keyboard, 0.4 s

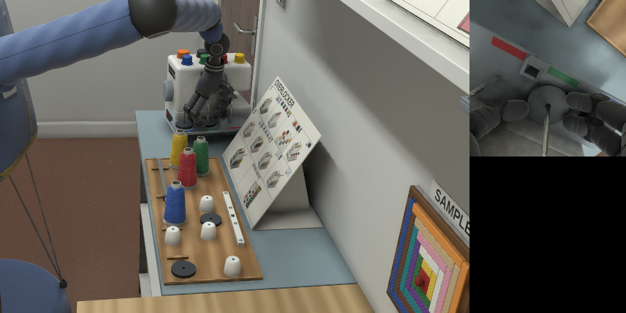R -23 828 1906, -6 99 13, -73 5 -68, 43, tips 0 -35 159, 15 31 160, -15 30 160. Base. Camera 905, 3 45 89, 100 -8 0

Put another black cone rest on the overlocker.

> a1 r9 z11 thumb 0 -5 6 index 0 9 7 middle 0 10 7
